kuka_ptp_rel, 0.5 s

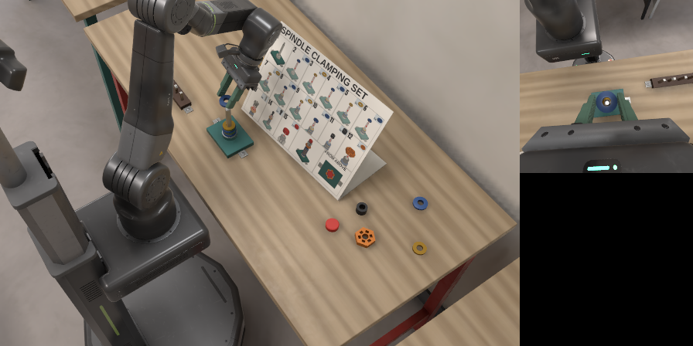R joints -23 32 91 13 86 22, 385 125 1030, -52 3 -86, 6 100 0, 39. Torso joints 499. Base. Camera -123 -792 2249, 31 46 -83, 83 -56 0

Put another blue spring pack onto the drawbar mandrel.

PTP_REL {A1 0.17, A2 1.65, A3 0.37, A4 -0.04, A5 -1.93, A6 -0.60}
GRIP(32.2)
